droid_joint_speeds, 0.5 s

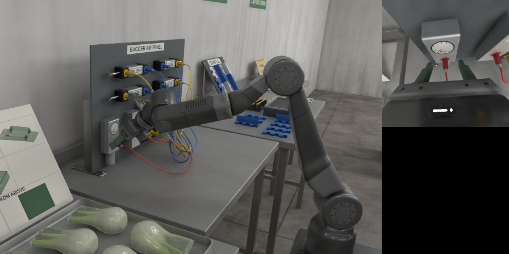R joints -22 36 71 -30 33 42, 753 149 112, 71 -1 -70, -2 -100 0, 66. Torso joints 295. Base. Camera 52 1123 538, 40 -87 -29, -90 -43 6

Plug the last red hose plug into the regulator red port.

[-0.10, -0.10, 0.00, -0.02, 0.14, 0.05, 0.40, 0.000, 0.000, 0.000, 0.000]
